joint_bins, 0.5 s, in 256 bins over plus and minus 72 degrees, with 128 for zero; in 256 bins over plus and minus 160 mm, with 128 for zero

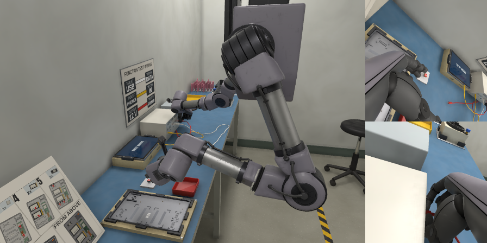R joints 21 27 51 -11 -68 106, 476 -635 837, 23 -1 -97, -28 -96 -6, 0, tips 12 38 107, 22 55 110, 5 45 63, -12 43 56, -28 40 51. L joints -32 11 138 52 -63 63, 308 120 984, 4 -97 -23, -80 -17 57, 96, tips 15 12 123, 26 -105 124, 5 -106 125, -16 -106 122, -40 -102 103. Torso joints 546. Base. Camera 0 882 1440, 28 -89 -35, -96 -28 -3

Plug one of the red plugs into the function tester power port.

126 129 131 129 127 128 2 128 126 129 128 129 130 128 128 128 128 128 128 128 128 128 127 128 128 128 128 128 255 128 128 128 128 128 128 128 128 128 128 128 128 128 128 128 128 128 128 128
